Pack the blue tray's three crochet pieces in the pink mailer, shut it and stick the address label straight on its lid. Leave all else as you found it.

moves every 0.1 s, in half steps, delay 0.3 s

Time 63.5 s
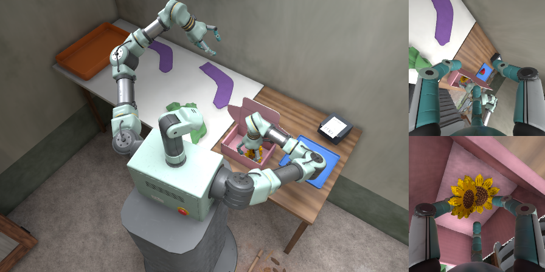C554 R547830456500600500442500419066t500458646i536521646m464520646e596776407 L502734535560579509562446557066t500541647i535479647m465479647e411719500

R499472502
R499468502
R501460506
R503454507
R505446508
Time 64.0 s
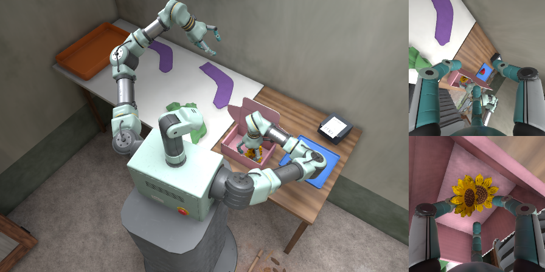C554 R547828456500600500442500419066t500459647i535520646m464520646e597775407 L502734535560579509562446557066t500541647i535479647m465479647e412719500

R504440505
R499424497
R500410486
R522416464498504499500
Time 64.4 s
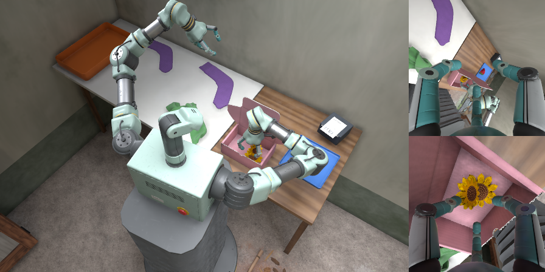C554 R547821457500600500442500419066t500459647i535520646m464520646e597770409 L502734535560579509562446557066t500541647i535479647m465479647e412719500

R553434441498508499500
R580464425500510500500
R595484416500512500500
R602496416500512500500
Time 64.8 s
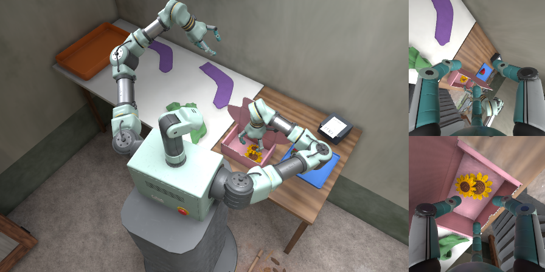C554 R549807456500600501442501419066t500459647i535520646m464520646e599761410 L502734536560579509562446557066t500541647i535479647m465479647e412719500

R604498417498512499500
R605500419498514499500
R606500425500516500500
R613502441500524500500
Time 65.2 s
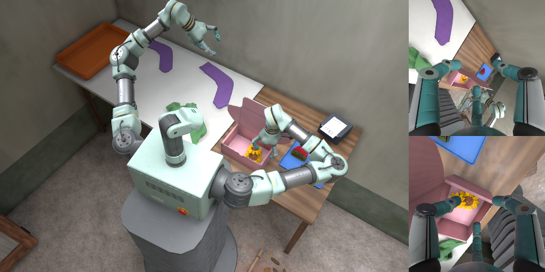C554 R564803443500600501436501423066t500459647i535520646m464520646e608757390 L502734535560579509562446557066t500541647i535479647m465479647e411719500

R616502462500532500500
R610504491498538499500
R596504516498542499500
R585504534498544499500
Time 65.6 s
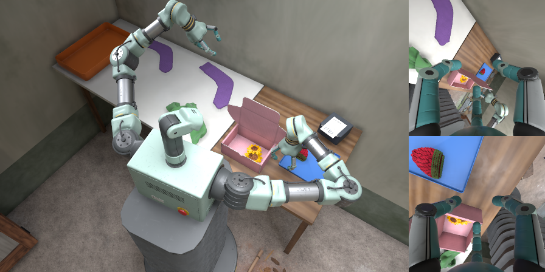C554 R583804430500600500429500429066t500459647i535520646m464520646e612754366 L502734535560579509562446557066t500541647i535479647m465479647e412719500

R576504545501546498500
R564504552501546498500
R550504555501546498500
R536504560501546498500
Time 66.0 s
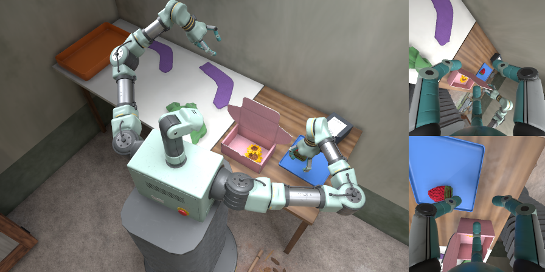C554 R601805431499600500414499448066t500459647i535520646m464520646e612753362 L502734535560579509562446557066t500541647i535479647m465479647e412719500

R521504565501546498500
R506504570501546498500
R495504572501546498500
R488504572501544498500
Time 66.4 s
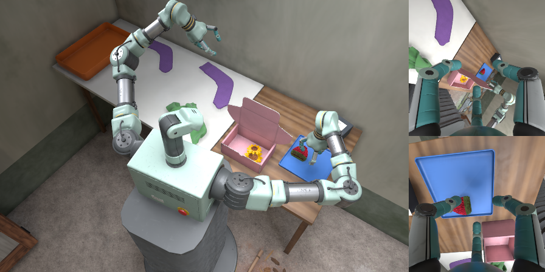C554 R611807440499600500404499474066t500459647i535520646m464520646e612755370 L502734535560579510562446557066t500541647i535479647m465479647e412719500

R486504567501540498500
R488502554500532500500
R488500538500524500500
R492498521500514500500
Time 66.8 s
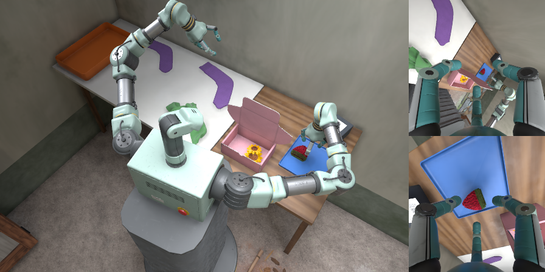C554 R612808453500600500400500501066t500459647i535520646m464520646e610758382 L502734536560579510562446557066t500541647i535479647m465479647e411719500

hold
R496496502501502498500
hold
hold
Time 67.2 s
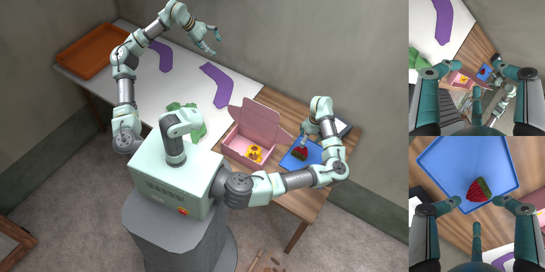C554 R610809461499600500401499517066t500459647i535520646m464520646e608759390 L502734536560579509562446557066t500541647i535479647m465479647e411719500

hold
R497510498500498500500t500495500i505503500m496503500
R495528497500496500500
R495554497500494500500
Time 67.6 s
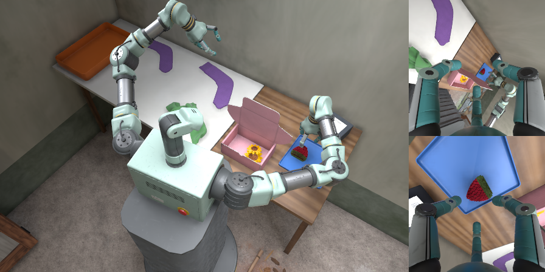C554 R610809461500600500402500518066t500459647i535520646m464520646e608759391 L502734535560579510562446557066t500541647i535479647m465479647e411719500

R492572497500492500500t500498500
R492578497500490500500
R492574497
R495562497
